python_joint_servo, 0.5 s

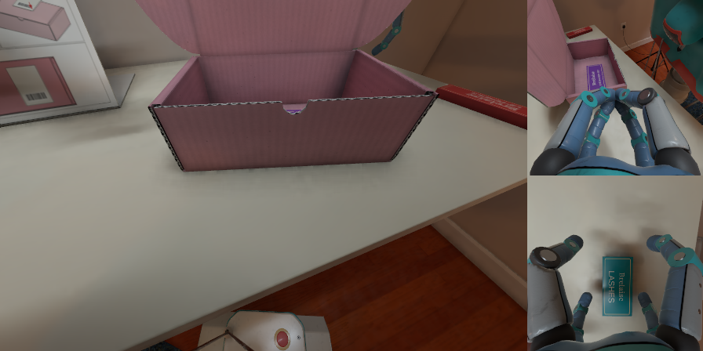R joints 77 47 -63 84 71 -69 161, 642 -184 63, 41 22 -89, -22 -92 -33, 96, tips 0 -55 123, 55 0 123, 0 55 123, -55 0 123. L joints 26 63 -7 122 -51 73 -98, 356 174 179, -16 -90 -41, -74 -16 65, 3, tips 0 8 122, 6 0 123, 0 -8 123, -8 0 121. Torso joints 345. Base. Head 2 46. Camera 177 -17 138, 68 4 -73, 4 -100 -2
right.servo_j([1.352, 0.813, -1.093, 1.471, 1.239, -1.201, 2.807])
right.gripper.move(0.096)
right.move_thumb(0.000, -0.055, 0.123)
right.move_index(0.055, 0.000, 0.123)
right.move_middle(0.000, 0.055, 0.123)
right.move_ring(-0.055, 0.000, 0.123)
left.servo_j([0.454, 1.097, -0.118, 2.130, -0.882, 1.277, -1.703])
left.gripper.move(0.003)
left.move_thumb(0.000, 0.008, 0.122)
left.move_index(0.006, 0.000, 0.123)
left.move_middle(0.000, -0.008, 0.123)
left.move_ring(-0.008, 0.000, 0.121)
torso.move(0.345)
base.move(0.000, 0.000, 0.000)
head.move(0.039, 0.799)

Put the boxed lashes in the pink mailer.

right.servo_j([1.327, 0.777, -1.139, 1.420, 1.216, -1.139, 2.791])
left.servo_j([0.457, 1.099, -0.114, 2.130, -0.879, 1.278, -1.700])
left.gripper.move(0.000)
left.move_thumb(0.000, 0.007, 0.121)
left.move_index(0.001, 0.000, 0.120)
left.move_middle(0.000, -0.005, 0.121)
left.move_ring(-0.006, 0.000, 0.120)
torso.move(0.343)
